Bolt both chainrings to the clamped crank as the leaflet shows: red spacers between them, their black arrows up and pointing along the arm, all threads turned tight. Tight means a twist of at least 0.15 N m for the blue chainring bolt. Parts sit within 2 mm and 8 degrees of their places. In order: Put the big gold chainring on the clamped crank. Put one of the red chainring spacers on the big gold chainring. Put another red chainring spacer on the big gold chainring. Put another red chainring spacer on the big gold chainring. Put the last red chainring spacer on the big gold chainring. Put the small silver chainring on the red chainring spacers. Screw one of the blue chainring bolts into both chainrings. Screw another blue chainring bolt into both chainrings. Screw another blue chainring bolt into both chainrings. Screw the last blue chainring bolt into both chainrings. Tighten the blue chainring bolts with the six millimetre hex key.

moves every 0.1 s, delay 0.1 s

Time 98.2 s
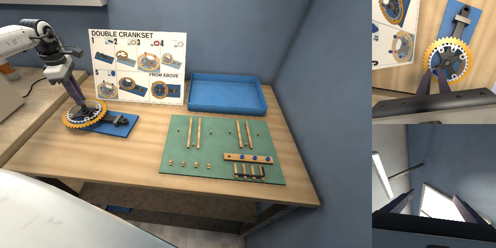C548 R535371306459468585515590541128e560465226 L394613381500600500522500403020e392538306 E522548

L500500500500449500500
L500500500500449500500
L500500500500449500500
L500501500501449500500
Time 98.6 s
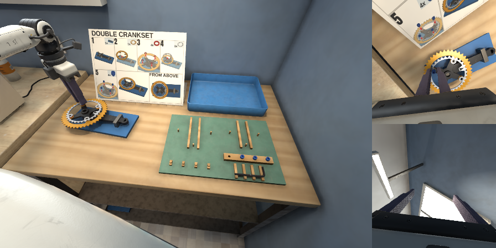C548 R535371306459468585515590541128e560465226 L394612381500600500590500456020e392539307 E522548

L500501500501449500500e499497499
L499500500500449500500
L500499500500449500500
L500500500500449500500
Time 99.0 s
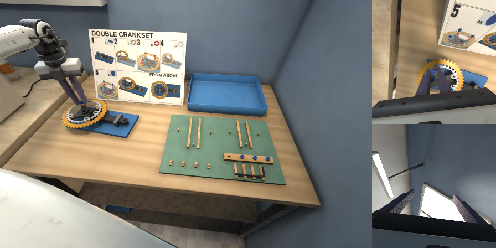C548 R535371306459468585515590541128e560465226 L394613381500600500595500533020e392538306 E522548

L500500500500449500500
L500500500500449500500
L500500500500449500500
L500500500500449500500
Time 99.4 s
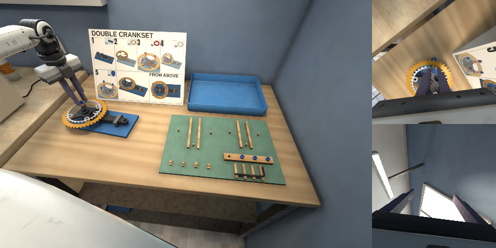C548 R535371306459468585515590541128e560465226 L394613381500600500544500590020e391538306 E522548

L500500500500449500500e500497500
L500500500500449500500
L501500500500450500500
L500500500500449500500
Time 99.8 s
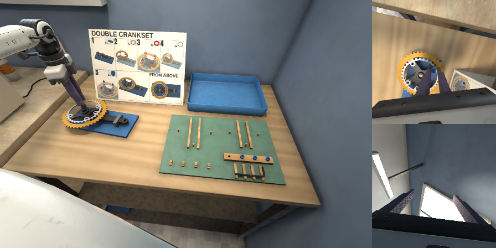C548 R535371306459468585515590541128e560465226 L394613381500600500467500594020e392538306 E522548

L500500500500449500500
L499500500500453500500
L500500500500471500500
L500500500500490500500
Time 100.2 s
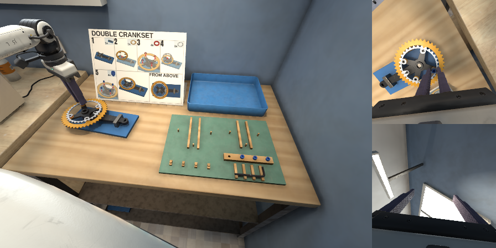C548 R535371306459468585515590541128e560465226 L394613381500600500416500554020e392538306 E522548

hold
L500500500500500500487
hold
hold
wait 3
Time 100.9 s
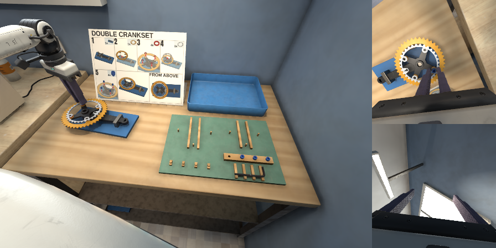C548 R535371306459468585515590541128e560465226 L394613381500600500411500546020e392538306 E522548

hold
hold
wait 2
L501500500500522500500
L501500499500544500500
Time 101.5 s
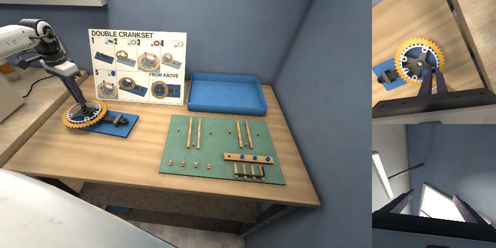C548 R535371306459468585515590541128e560465226 L394613381500600500414500550012e392538306 E522548

L500500500500551500500e500497500
L500500500500551500500
L500500500500551500500
L500500500500551500500
